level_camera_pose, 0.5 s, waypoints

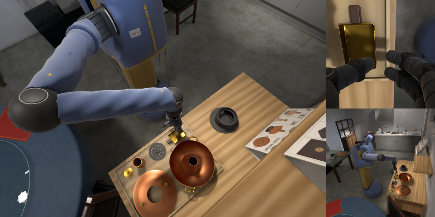R 4 891 285, 1 100 1, -52 0 85, 17, tips 0 -22 175, 15 17 177, -15 17 177. Base. Camera 978, -7 91 41, 100 8 0
R501723321501600501448500585017t500500500i500500500m500500500 B500500500

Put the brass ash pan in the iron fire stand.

R496728309501600501440500580019t500500501i500503501m500503501
